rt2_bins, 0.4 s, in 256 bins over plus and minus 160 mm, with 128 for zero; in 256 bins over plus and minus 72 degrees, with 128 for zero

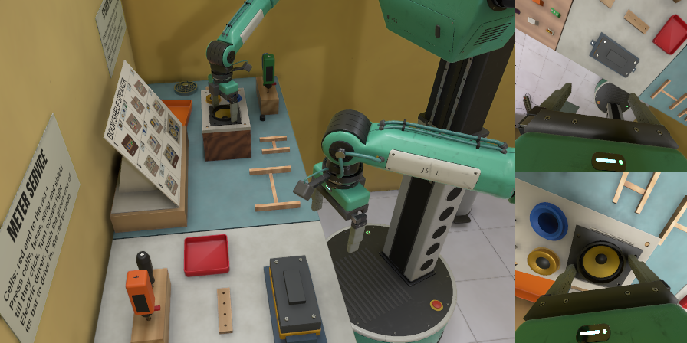R 467 -448 150, 1 0 -100, -17 98 0, 102. L 550 290 333, 0 0 -100, 0 -100 0, 110. Base. Camera 938 737 963, -34 -68 -65, -89 46 -1

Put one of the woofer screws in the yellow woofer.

0 124 116 162 127 130 138 112 128 128 128 128 128 128 0 128 128 128
